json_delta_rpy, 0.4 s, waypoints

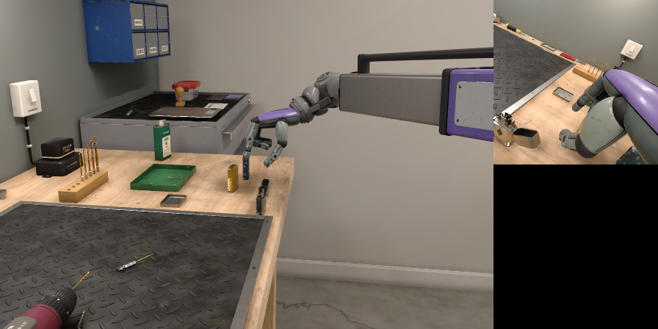R 9 -771 90, 44 7 -89, 73 -61 31, 15, tips 15 24 122, 15 71 123, 6 36 87, -8 31 78, -19 32 71. Camera 616 25 368, -56 -78 -28, -81 59 0

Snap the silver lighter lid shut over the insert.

{"arm": {"position": {"x": 7.8, "y": 31.6, "z": -11.9}, "rotation": {"roll": 27.3, "pitch": -6.0, "yaw": -5.3}, "thumb": {"thumb_x": -0.1, "thumb_y": 0.1, "thumb_z": 0.0}, "index": {"index_x": -0.5, "index_y": 0.1, "index_z": 0.1}, "middle": {"middle_x": 0.0, "middle_y": -0.5, "middle_z": -0.1}, "ring": {"ring_x": -0.1, "ring_y": 0.2, "ring_z": -1.0}, "little": {"little_x": 0.8, "little_y": 0.2, "little_z": 0.1}}}
